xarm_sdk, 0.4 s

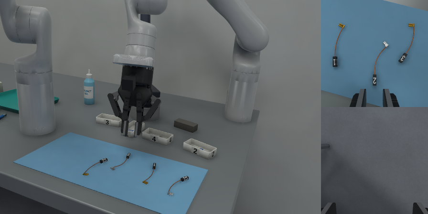R 486 -569 221, 0 0 -100, 0 -100 0, 85. L 250 -104 75, 28 -14 -95, -44 -90 0, 21. Camera 867 -252 344, -89 32 -32, 31 95 7
right.set_servo_cartesian([486.2, -568.8, 221.2, -180.0, 0.0, 0.0])
right.set_gripper_position(849)
left.set_servo_cartesian([249.7, -103.9, 74.9, 179.8, -18.1, -26.1])
left.set_gripper_position(205)

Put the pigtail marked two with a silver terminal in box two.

right.set_servo_cartesian([486.3, -568.8, 221.3, -180.0, 0.0, 0.0])
left.set_servo_cartesian([255.7, -106.5, 54.4, 179.8, -18.0, -26.2])
